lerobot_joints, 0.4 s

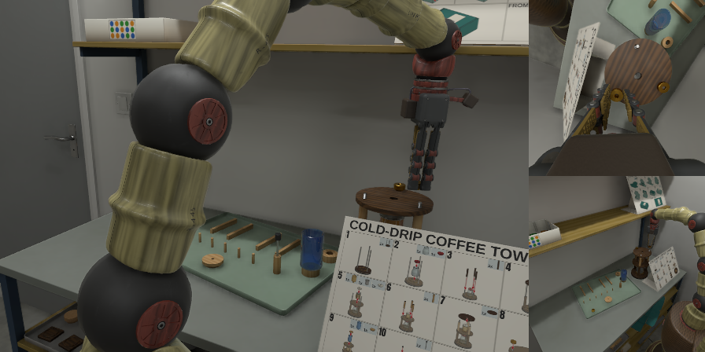R joints 39 18 12 76 1 74 -138, 527 -389 1152, 1 1 -100, 99 16 2, 26. Torso joints 184. Base. Camera -361 -225 1397, 94 17 -28, 19 -98 2
{"j1.pos": 38.5, "j2.pos": 17.8, "j3.pos": 11.5, "j4.pos": 76.1, "j5.pos": 1.1, "j6.pos": 74.0, "j7.pos": -138.0, "grip.pos": 20, "t1.pos": 184.3, "forward.pos": 0.0, "left.pos": 0.0, "turn_left.pos": 0.0}

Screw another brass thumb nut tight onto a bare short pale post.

{"j1.pos": 39.5, "j2.pos": 19.5, "j3.pos": 11.5, "j4.pos": 74.6, "j5.pos": 0.8, "j6.pos": 73.5, "j7.pos": -138.7, "grip.pos": 12, "t1.pos": 184.3, "forward.pos": 0.1, "left.pos": -0.1, "turn_left.pos": 0.0}
